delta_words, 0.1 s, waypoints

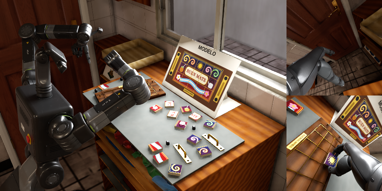R -112 865 1370, -7 98 -16, 92 12 37, 43, tips 15 17 124, 24 75 125, 6 75 125, -10 42 56, -22 41 51. L -399 777 1627, 0 100 0, 62 0 -78, 96, tips 15 12 123, 23 -104 125, 6 -107 126, -10 -40 66, -21 -39 60. Base. Camera 1811, -4 54 84, 100 7 0

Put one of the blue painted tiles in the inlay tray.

R right 2 near 2 tipright 1 close 14t501514498i500492499m500494498r500500500l500500500 L right 0 tipaway 0t500501500i500498500m500501500r500500501l500500500 B500501500
